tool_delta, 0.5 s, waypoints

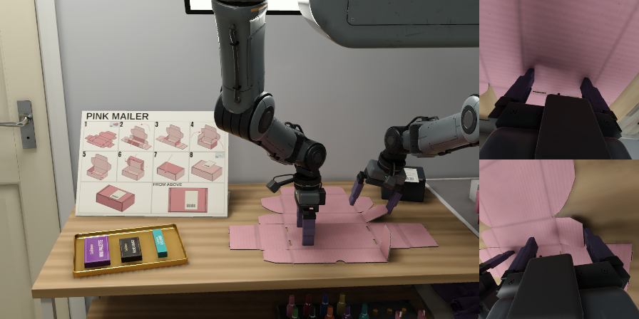R 353 606 1425, -25 93 25, 97 25 3, 94. L 166 640 1325, 0 100 0, 3 0 -100, 94. Base. Camera 655, 0 32 95, 100 0 0

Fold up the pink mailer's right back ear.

R503436487500500500499 L500503508500500500499 B500500500
